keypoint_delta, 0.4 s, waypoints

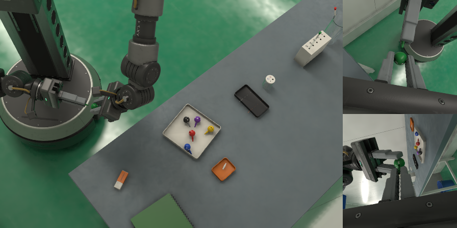R -208 1103 533, 97 9 -23, -9 100 1, 5. L -162 1103 517, -63 76 15, 23 -1 97, 22. Camera 1246, 6 91 41, 100 -7 0

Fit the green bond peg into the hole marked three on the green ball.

R511501497499504500500495500 L500500501494500477504499520
